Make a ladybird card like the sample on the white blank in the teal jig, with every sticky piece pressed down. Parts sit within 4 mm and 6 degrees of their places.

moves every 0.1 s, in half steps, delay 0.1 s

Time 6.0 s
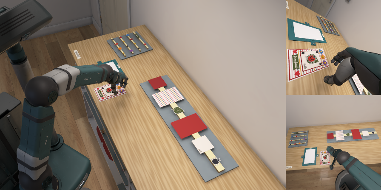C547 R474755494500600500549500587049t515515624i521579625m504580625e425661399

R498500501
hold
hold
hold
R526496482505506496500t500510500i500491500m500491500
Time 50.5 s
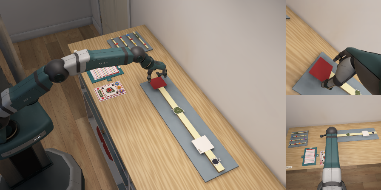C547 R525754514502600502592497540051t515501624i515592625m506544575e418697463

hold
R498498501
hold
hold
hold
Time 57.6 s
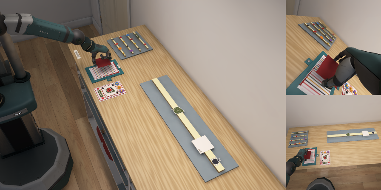C547 R449757547500600500590499543049t515503624i515592625m506544568e353664498

R503536495
R503528497500500500500
R501522498
R499514498
Rt500502500
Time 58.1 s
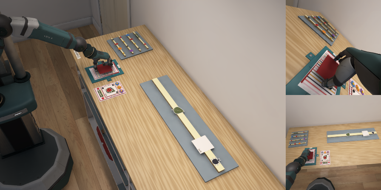C547 R449766547500600500591500542049t515503624i515592625m506544568e357666499

Rt500501500i500499500
Rt500499500i500501500
Rt500497500i500504500
Rt500496500i500505500
hold
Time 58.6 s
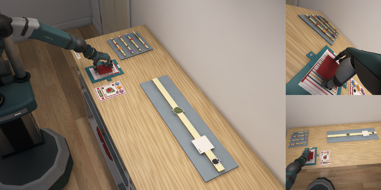C547 R449766546500600500591500542054t515500624i515596625m506544568e357666499

Rt500497500i500501500m500500503
Rt500499500i500499500m500500504
Rm500500505
hold
Rm500500502
hold
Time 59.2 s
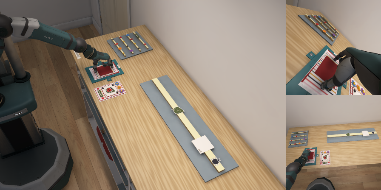C547 R449766546500600500591500542057t515498624i515596625m506543574e357666499

R500498500
R500492500
R500486500
R500488500
hold
hold
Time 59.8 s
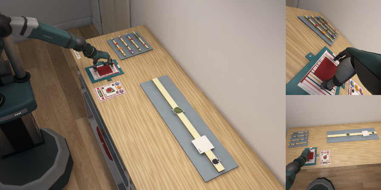C547 R449764547500600500591500542057t515498624i515596625m506543574e356666499

hold
R478498490497500505500
R457496479496500507500
R454496478496500507500
R463498481496500507500
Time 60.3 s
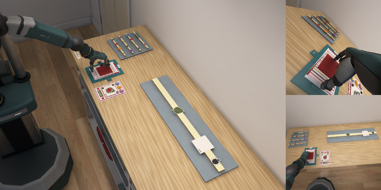C547 R442763543496600498591504542057t515498624i515596625m506543574e352663497

R476506488498500507500
R485512492
R493514496
R498510499500500500500
hold
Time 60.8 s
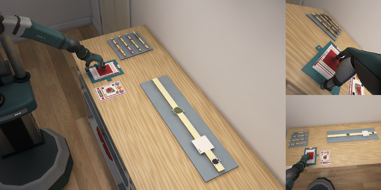C547 R439765541494600497591507542057t515498624i515597625m506543574e350662496

hold
Ri501499501
hold
hold
Ri501499500
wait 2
R500494500t500498500i501501500
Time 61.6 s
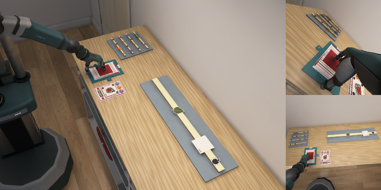C547 R439765541495600497591506542057t515498624i515596625m506543574e350662496

R500480500497500505500
R509458504
R521446508t500502500i500498500
R547458518501502498500
R574476526503502495500
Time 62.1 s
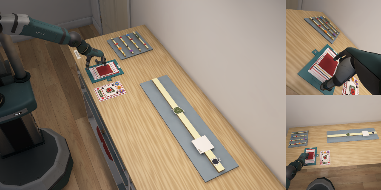C547 R444755543493600497591507541056t515498624i516595625m506543574e350662496

R589490533502502493500
R589496535504500493500
R587498533504500493500
R582498530504500493500
R570498526502500493500
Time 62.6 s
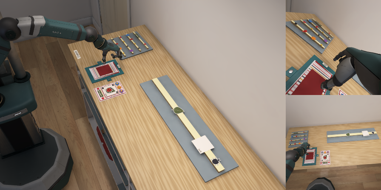C547 R467754552498600499591502541056t515498624i516595625m506543574e366674503

R554498520502500493500
R530498510
hold
hold
hold
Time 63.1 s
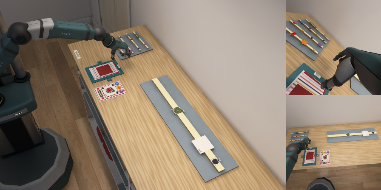C547 R474753555501600500591499541056t515498624i516595625m506543574e371679505

hold
R500500500 B506500503
B516500509
B527500516
B537501523
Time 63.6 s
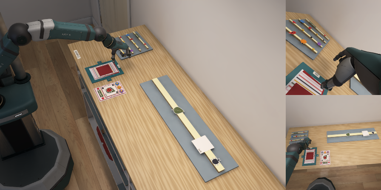C547 R476754552501600500591499542056t515498624i516595625m506543574e373679500

R499500502 B547501529
B555502532
B561502534
B564502536
B567502536
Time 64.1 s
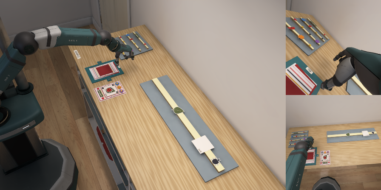C547 R482754547501600500585499553056t515498624i516595625m506543574e386679483

B568503537
B566503537
B562502534
B557502529
B550502527
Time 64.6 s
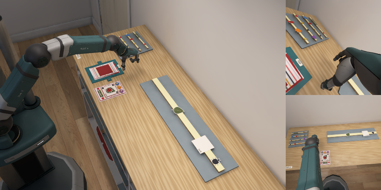C547 R490754539501600501577499564056t515498624i516595625m506543574e403679463

B541501523
B532501516
R501498498 B521501511
B510500505
B506500498
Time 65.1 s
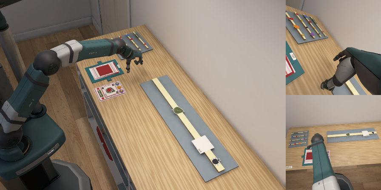C547 R494754536501600501573499568056t515498624i516595625m506543574e412679455

R498500501 B513500493
B524500486
B536500480
B545499474
B553499470
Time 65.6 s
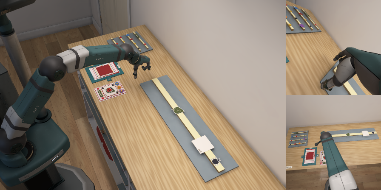C547 R510754518501600500577499564056t515498624i516595625m506543574e423679442

R503500497 B559498468
B564498466
B568498464
B568498464
B567498464
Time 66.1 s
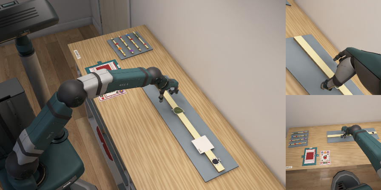C547 R543754472501600500584499554056t515498624i516595625m506543574e448679407

B564498466
B559498469
B552499472
B544499477
B535499481
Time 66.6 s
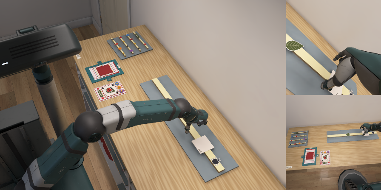C547 R567754428501600500590499544056t515498624i516595625m506543574e465679375

R498498501 B524499487
B513500494
hold
hold
R500500500
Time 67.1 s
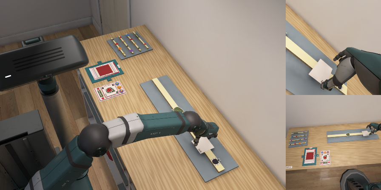C547 R572754418501600500591499542056t515498624i516595625m506543574e468679367

hold
hold
R497518505
R494538508501500498500
R496544507
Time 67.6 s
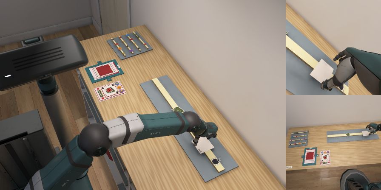C547 R571757419502600501591498542056t515498624i516595625m506543574e469680368

R497536503
R499528502
R498524501500500500500
R500514500
hold
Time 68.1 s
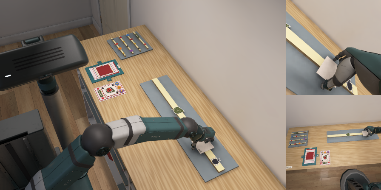C547 R571765420502600501591498542056t515498624i516595625m506543574e470682369

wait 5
R499500498
hold
hold
hold
R500498500t500506500i499489500
hold
Rt500506500i500495500
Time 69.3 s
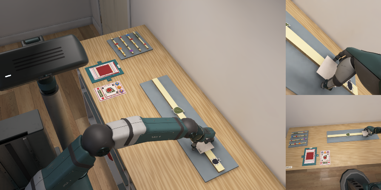C547 R571765420502600501591498542048t515502624i515588625m506543574e470682369

Rt500506500i500501500
Rt500504500i501496500
Ri500494500m500500497
Ri500493500
Rt500504500i500494500m500500497
Rt500504501m500500497
hold
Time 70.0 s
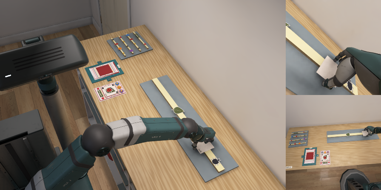C547 R571765420502600501591498542047t515504624i515588625m506544570e470682369

R498496501
R498476499
R493456498499498498500
R476456488
R455468480
R433480470499500502500
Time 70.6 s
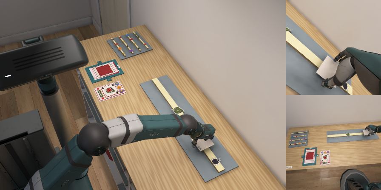C547 R567757418503600501590497543047t515503625i515587625m506544569e464675366

R417490466
R410494464
R410496462
R409496460499500502500
R410496462
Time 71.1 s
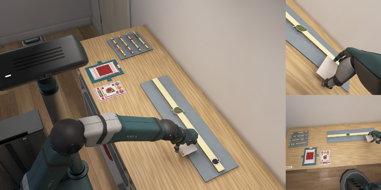C547 R545755408502600501590498543047t515503625i515587625m506544569e447662358

R412496463
R419496465499500502500
R431496470
R445496476499498502500
R467498487
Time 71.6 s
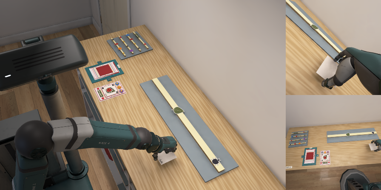C547 R524754399502600501590498543047t515503625i515587625m506544569e430655350

R489500497499500502500
hold
hold
hold
B497500500
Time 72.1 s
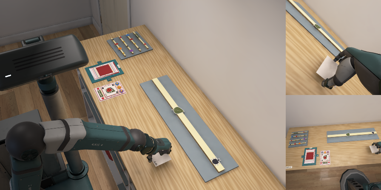C547 R522754398500600500590500544047t515503625i515587625m506544569e429655350

B491500499
B483500500
B476500500
B470500501
B464500501
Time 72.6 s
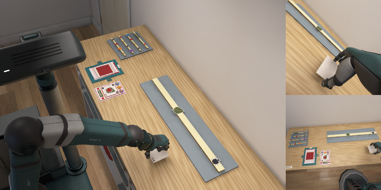C547 R518754405500600500590500543047t515503625i515587625m506544569e425655359

B458500501
B452500500
B447500499
B443500499
B439500499
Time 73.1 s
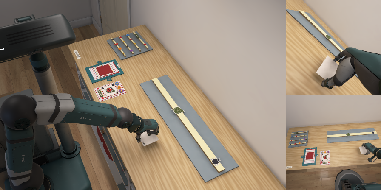C547 R507754427500600500590500543047t515503625i515587625m506544569e414655382

B434500499
B431500499
B429500499
B428500499
B427500499
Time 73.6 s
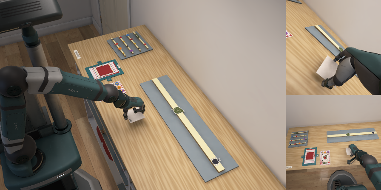C547 R492754459500600500590500543047t515503625i515587625m506544569e397655415

B426500499
B427500499
B428500500
B429500499
B430500499
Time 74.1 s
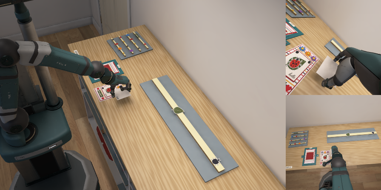C547 R475754494500600500590500543047t515503625i515587625m506544569e380655450

B433500499
B437500499
B442500499
B445500499
B450500500
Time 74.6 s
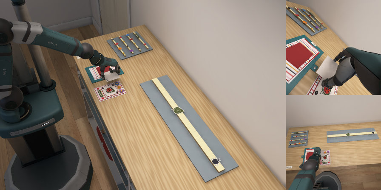C547 R460754525500600500591500542047t515503625i515587625m506544569e366655480

B455500500
B461500500
B467500499
B474500499
B481500500
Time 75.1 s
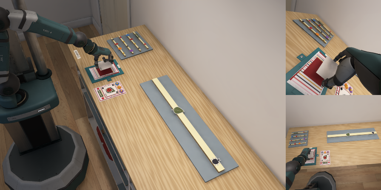C547 R451754544500600500591500542047t515503625i515587625m506544569e358655498

B488500500
B494500500
hold
hold
R503522495500502500500
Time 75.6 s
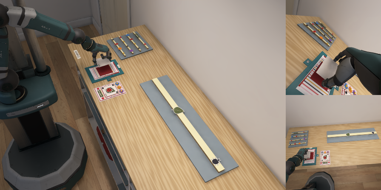C547 R449754548500600500591500542047t515503625i515587625m506544569e356655501

R504544493
R504546493500502500500
R502536493500502500500
R501528496
R501524498
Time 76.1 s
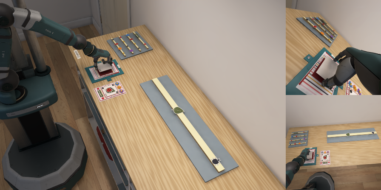C547 R450763546500600500591500541047t515503625i515587625m506544569e362656503

R499514498
Rt501504500i500497500
Rt500501500i500499500
Rt500499500i500501500
Rt500497500i500503500
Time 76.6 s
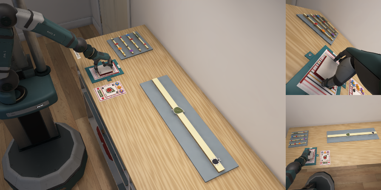C547 R450766546500600500591500541048t515503624i515588625m506544569e363657504

Rt500496500i500504500
Ri500503500
Rt500501500i500504500m500500502
Rt500501500i500502500m500500504
Rm500500504
Rm500500503
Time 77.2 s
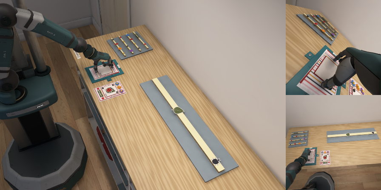C547 R450766546500600500591500541052t515501625i515593625m506543572e363657504

Rm500500502
hold
hold
R500492500
R500486500
R500488500
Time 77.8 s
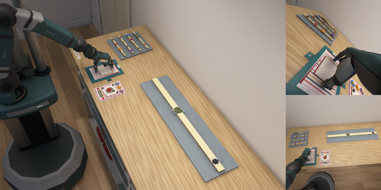C547 R450764546500600500591500541053t515501625i515593625m506543574e362656503

hold
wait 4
R499500502
hold
hold
hold
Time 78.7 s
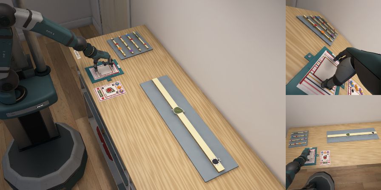C547 R450764547500600500591500541053t515501625i515593625m506543574e362656503

R478498490499502504500
R459496481498502509500
R455494480496500509500
R464496483496500507500
R474506489497500505500
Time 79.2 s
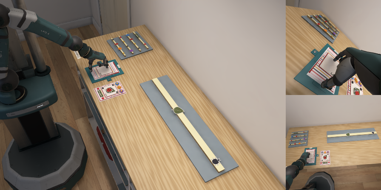C547 R441763543495600498591506540053t515501625i515593625m506543574e356654500

R483512492
R493514496
R498510499
hold
R500506500
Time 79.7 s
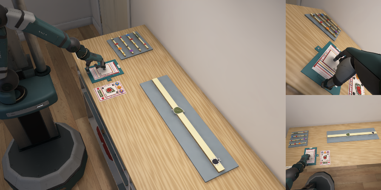C547 R439765542495600498591506540052t515501625i515593625m506543574e355654500

R500506500499500502500i501500501
Ri501500501
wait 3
R500496500t500498500i501503500
R500482500497498505500
R500468500
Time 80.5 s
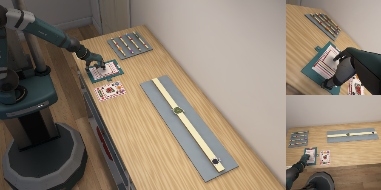C547 R439763542493600497591507540055t515499625i516595626m506543574e354654500

R500462500
R500462500i499500500
R500466500
R500480500
R500494500
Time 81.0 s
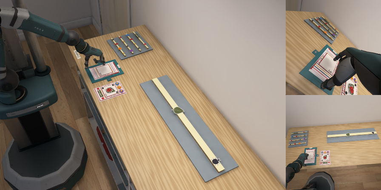C547 R439755542493600497591508541056t515499624i515596626m506543574e350653498

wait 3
Rt500499500i500501500
Rt500495500i500505499
Rt500492499i500508498
Rt500491498i500508498
Rt500494499
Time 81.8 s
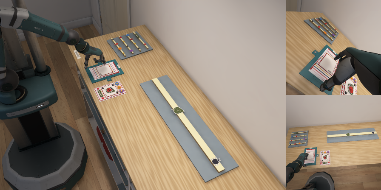C547 R439755542493600497591508540067t515491624i515603624m506543574e350653498

hold
hold
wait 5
R521500523501498498500t500514501i500485501
R544502545501494496500t500516501i500482498
R562506561501492496500t500514498i500485495
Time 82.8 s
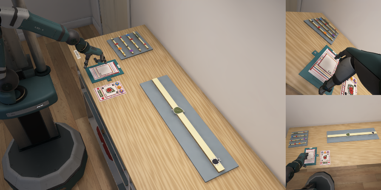C547 R442754545494600497591507542060t515495624i515597625m506543574e354654500

R568506570503492495500t500510493i501486483
R571506573503494495500t501511485
R571506573503494497500t501510485i500497492
R569504574503494497500t500504491i500499497
R571504573503494495500t499501498i500499499
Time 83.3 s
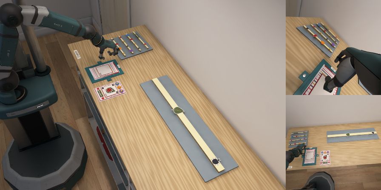C547 R461756563496600498588504548032t516514610i516579609m506543574e372662511

R571506573503494495500t499502501i501496498m500500499
R569506574503496495500t500501499i500499500m500501500
R566504570503496495500t500501498i500501500m500500501
R563504565503496495500m500500501
R556504557503496495500i500501500
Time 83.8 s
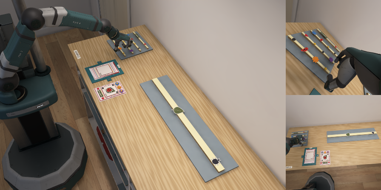C547 R479758582499600499586501552030t515516608i516577608m506544574e387674523

R544504545
R524500524
R507498508
hold
hold
